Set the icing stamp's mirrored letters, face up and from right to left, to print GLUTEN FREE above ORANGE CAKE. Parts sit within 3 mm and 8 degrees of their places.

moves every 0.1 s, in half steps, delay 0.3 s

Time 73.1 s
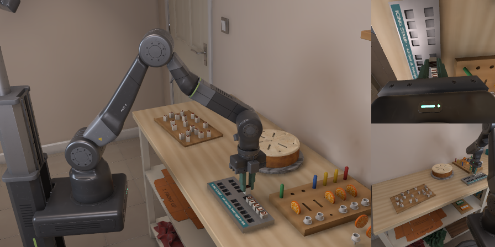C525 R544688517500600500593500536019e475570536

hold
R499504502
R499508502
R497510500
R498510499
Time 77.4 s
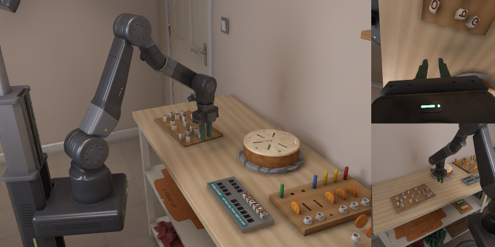C525 R512684611500600500569500573027e451565579

R458504619502482501500
R458506619502482501500
R459506614502484501500
R461508603500488500500
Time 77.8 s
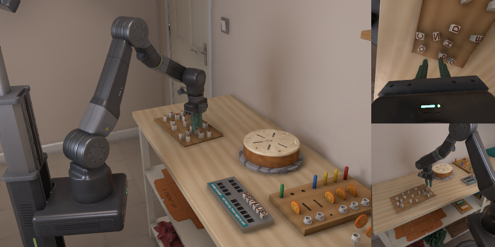C525 R503685637500600499559500581027e447570592

R468510588501490498500
R476512563
R485510540
R493506518502500501500
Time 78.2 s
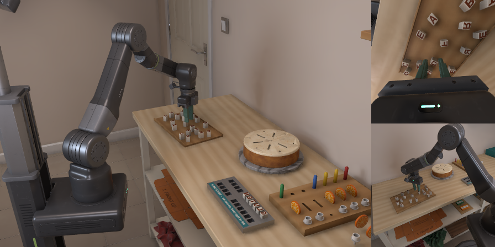C525 R495687661500600499550501587027e444578605

hold
hold
hold
hold
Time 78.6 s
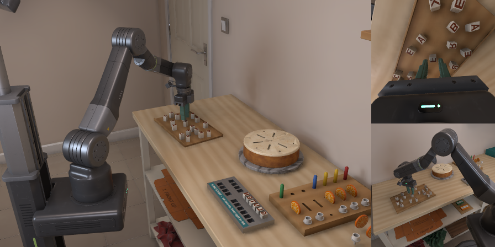C525 R492689669500600500549500587027e443580608

R500498497
R500498494
hold
hold
hold
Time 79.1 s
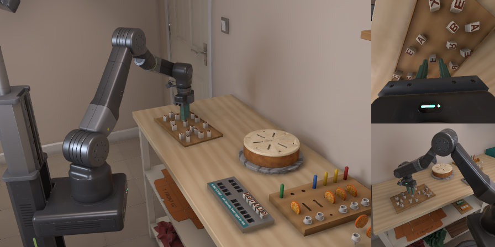C525 R492689669500600500549500587027e443580608

R498512499
R498526499
R500528497
R501520498500500500486
R500512497
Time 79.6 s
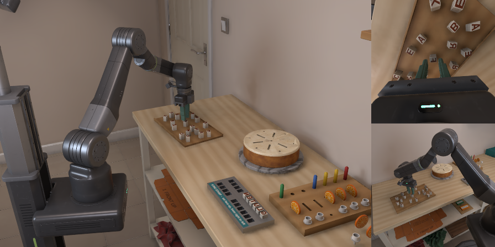C525 R492691669500600500549500587027e444581609

hold
hold
R498498499
hold
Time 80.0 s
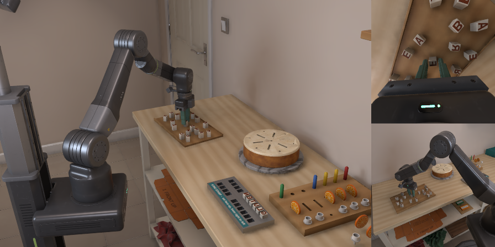C525 R492695669500600500549500587027e445583610

R498498499500500500493
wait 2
R498476499
R500454497
R503448484
R509456468
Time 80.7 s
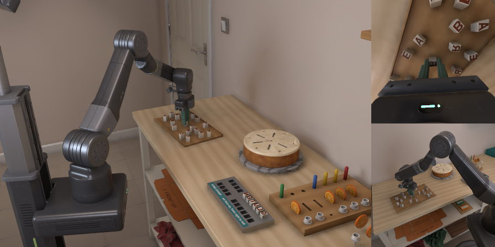C525 R492695669500600500549501587019e444582609

R520466436500504500500
R532474406500510500500
R537480387500516500500
R539486382500518500500
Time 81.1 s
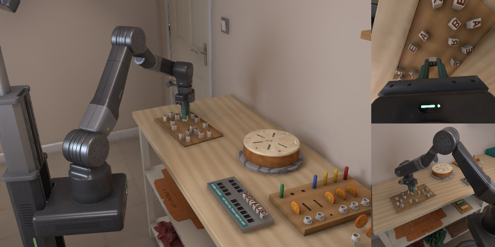C525 R494685664500600500549500587019e444576603

R540490377498518499500
R540490377498518499500
R540492377500520500500
R540494377500520500500
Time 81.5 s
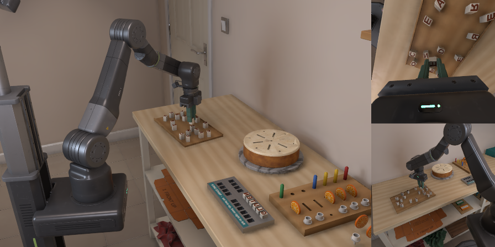C525 R502682641500600501558500581019e447567589

R540496377498518499500
R539496379498518499500
R539496379500520500500
R540498377500520500500
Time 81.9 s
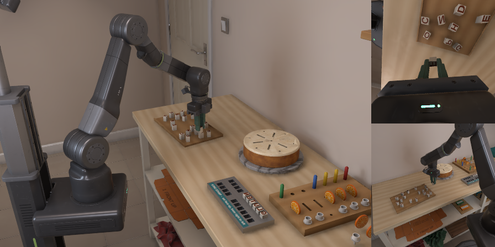C525 R511681614500600501569500572019e450563576

R540500377497518500500
R540500377498518499500
R539502379500518500500
R539504379500520500500
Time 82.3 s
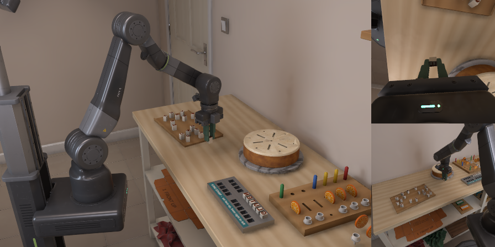C525 R519681588500600501579500561019e454561565

R540506377498520499500
R540506377498518499500
R538508380497518500500
R537512385499518502500
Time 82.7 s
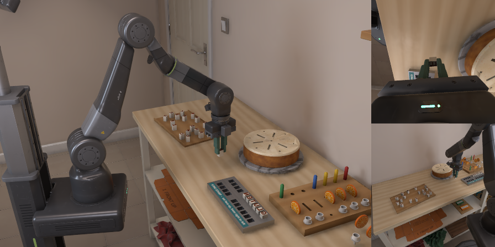C525 R528682562499600501587500550019e460561554

R532514399500512500500
R527516418498508499500
R517518449
R508520472
